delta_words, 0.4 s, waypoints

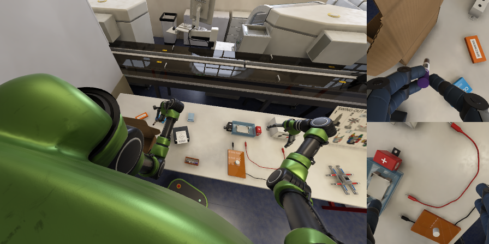R 611 720 335, 0 100 0, 45 0 -90, 126, tips 0 -75 146, 12 74 147, -12 74 147. L -186 738 483, -54 83 -14, -29 -2 96, 5, tips 0 9 145, 12 -12 146, -12 -15 147. Base. Camera 931, 0 85 52, 100 0 0

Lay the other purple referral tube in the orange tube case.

R right 0 L right 142 down 10 near 83 tipnear 8 cw 15 tipleft 13 close 5t500490495i500506498m500511496 B500500500
